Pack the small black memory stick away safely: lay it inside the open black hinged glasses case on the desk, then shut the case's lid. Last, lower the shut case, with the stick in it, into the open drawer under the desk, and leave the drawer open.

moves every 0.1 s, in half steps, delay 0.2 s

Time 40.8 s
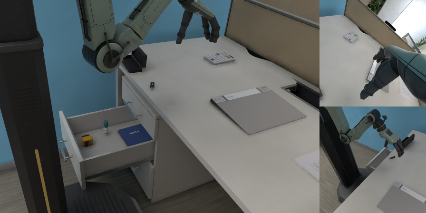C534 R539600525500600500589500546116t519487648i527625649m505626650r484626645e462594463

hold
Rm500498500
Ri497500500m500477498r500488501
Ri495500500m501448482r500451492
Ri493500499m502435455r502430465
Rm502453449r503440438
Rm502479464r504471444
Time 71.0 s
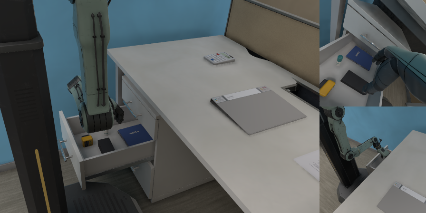C534 R449717545501600501589499546091t519501649i527610650m505611650r484611646e457643449

done
